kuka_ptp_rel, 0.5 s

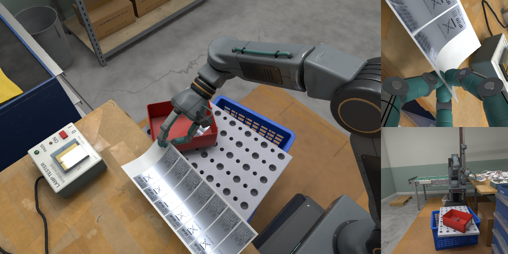R joints -4 34 84 -96 -86 155, 595 245 856, -3 82 -57, 88 29 38, 0, tips 0 -7 145, 7 4 146, -6 3 146. Torso joints 240. Camera 313 415 1470, 38 -34 -86, -68 -73 0

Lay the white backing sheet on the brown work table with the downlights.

PTP_REL {A1 -3.02, A2 3.01, A3 1.58, A4 0.98, A5 4.93, A6 -5.42}
GRIP(0.7)
